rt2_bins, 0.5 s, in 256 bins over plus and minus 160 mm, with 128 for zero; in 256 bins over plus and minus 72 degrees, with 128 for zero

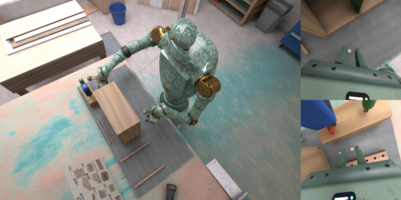R 584 -272 80, 34 -5 -94, -14 -99 0, 27. L 403 118 81, 31 -29 -91, -70 -71 -1, 27. Base. Camera 647 444 1183, -28 -35 -89, -83 56 4

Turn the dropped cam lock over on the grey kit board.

0 128 128 128 128 128 128 192 128 129 124 122 126 114 192 128 128 128
